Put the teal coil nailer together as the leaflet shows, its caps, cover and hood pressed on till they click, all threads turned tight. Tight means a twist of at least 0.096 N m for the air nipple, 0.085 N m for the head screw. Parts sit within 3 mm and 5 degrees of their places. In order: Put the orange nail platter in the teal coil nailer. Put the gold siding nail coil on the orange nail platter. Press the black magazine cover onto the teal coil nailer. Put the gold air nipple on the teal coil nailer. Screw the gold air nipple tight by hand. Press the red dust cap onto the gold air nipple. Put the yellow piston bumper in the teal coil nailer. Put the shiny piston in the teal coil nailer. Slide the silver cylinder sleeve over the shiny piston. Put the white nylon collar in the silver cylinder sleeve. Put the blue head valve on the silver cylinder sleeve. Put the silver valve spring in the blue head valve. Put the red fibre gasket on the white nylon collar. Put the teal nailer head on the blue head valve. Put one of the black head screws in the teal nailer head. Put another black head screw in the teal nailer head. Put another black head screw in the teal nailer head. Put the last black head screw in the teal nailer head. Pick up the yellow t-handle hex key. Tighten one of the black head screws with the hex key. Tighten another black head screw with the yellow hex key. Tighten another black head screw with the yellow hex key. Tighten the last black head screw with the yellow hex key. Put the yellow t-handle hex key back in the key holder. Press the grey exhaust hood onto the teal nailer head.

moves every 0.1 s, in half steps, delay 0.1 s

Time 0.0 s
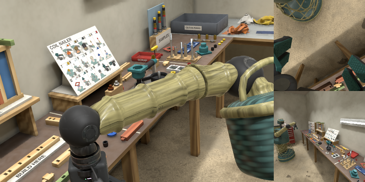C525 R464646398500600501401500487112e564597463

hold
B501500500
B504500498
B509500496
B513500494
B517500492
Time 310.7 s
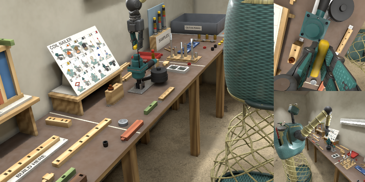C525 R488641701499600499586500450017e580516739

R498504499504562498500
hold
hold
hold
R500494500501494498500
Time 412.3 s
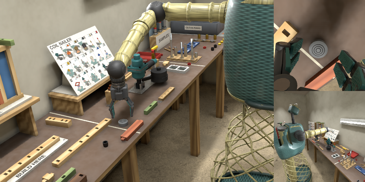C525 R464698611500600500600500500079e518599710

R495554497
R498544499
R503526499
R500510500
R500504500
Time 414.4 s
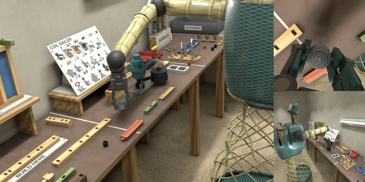C525 R464687614499600500599501511046e520592714

R513412564499468497500
R514422577498468499500
R518432584500468500500
R518444592501470498500
R520454597501472498500
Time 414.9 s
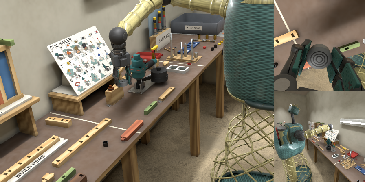C525 R468662635499600500591501542046e531581731

R521464603501472498500e560490576
R521470605501474498500e564496576
R521472605500474500500e567496573
R522472604500474500500e571496571
R522472604501474498500e571498566
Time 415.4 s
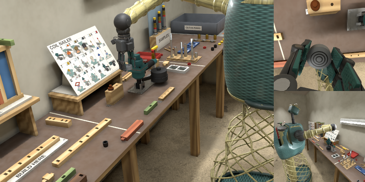C525 R474653662499600500577501564046e548577752

R521474605501474498500
R520474604503474499500
R522474604502476501500
R522472604500476500500e574506552
R522476604501476498500
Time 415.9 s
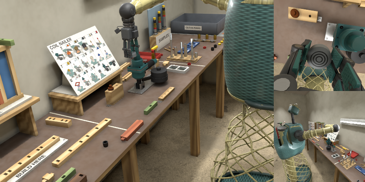C525 R480646691499600500560501580046e568576768

R521492603501480498500
R518508592500486500500
R512528561500492500500
R506540528503496499500
R500530507503498499500
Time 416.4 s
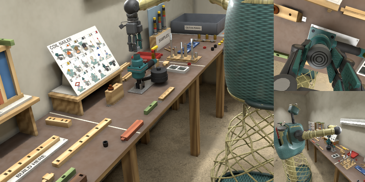C525 R485648713500600499548501588046e585580778

hold
hold
hold
hold
hold
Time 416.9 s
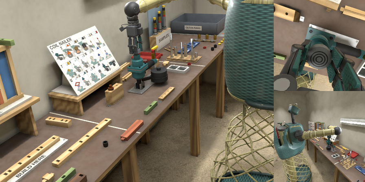C525 R485650714500600500548500588046e585581779

R499498497
R499498494
R498500496
hold
hold
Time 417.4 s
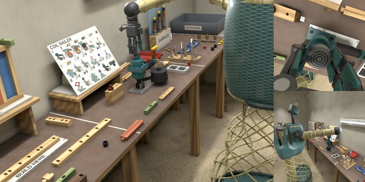C525 R484650713500600500548500588046e584581778

hold
R501506496
R501514496e497512501
R501522496e497514501
R501526498e497512501
R500524500e497510501
